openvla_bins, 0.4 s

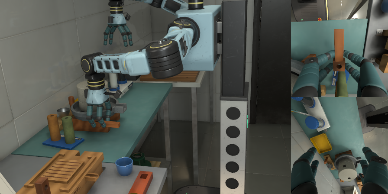R -129 -255 1524, 2 96 27, 81 14 -57, 110, tips 19 -63 131, 19 63 131, -19 63 131, -19 -63 131. L -163 91 1182, 6 94 35, -31 35 -88, 14, tips 19 14 130, 19 -16 131, -19 -21 131, -19 19 131. Base. Camera 1367, -7 -94 -33

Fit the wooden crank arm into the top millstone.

128 128 128 128 128 128 251 128 128 128 128 128 128 128 128 128 128 128 128 148 55 176 139 187 150 1 128 128 128 128 128 128 128 128 128 128 128 128 128 128 128
